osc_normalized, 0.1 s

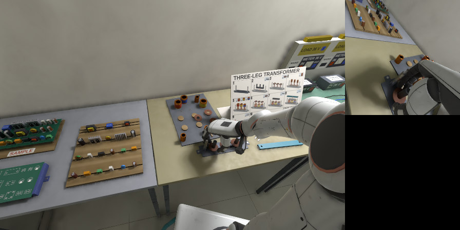R 476 65 38, 0 0 -100, 52 86 0, 41, tips 21 33 177, 34 95 178, 9 96 178, -14 60 81, -31 59 73. Base. Camera 19 174 711, 67 15 -73, 22 -98 0

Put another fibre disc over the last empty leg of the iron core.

[0.000, 0.000, 0.000, 0.000, 0.000, 0.000, 0.37, 0.000, 0.000, 0.000, 0.000, 0.000, 0.000, 0.000, 0.000, 0.000, 0.000, 0.000, 0.000, 0.000, 0.000, 0.000, 0.000, 0.000, 0.000]
